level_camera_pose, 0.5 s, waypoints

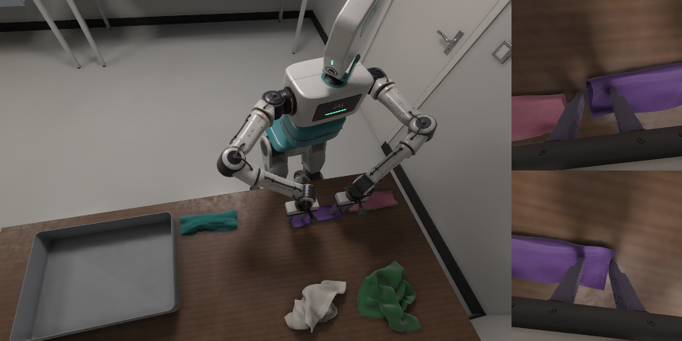R 248 1074 393, 3 100 0, -98 3 -21, 46. L 450 1075 438, -4 100 -1, -97 -4 -22, 46. Base. Camera 1888, 5 86 51, 100 -6 0
R562769348503600500402503479046 L613769359496600499403496478046 B500500500

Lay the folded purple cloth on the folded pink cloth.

R563769348503600500402503479036 L611769359496600499403496478029
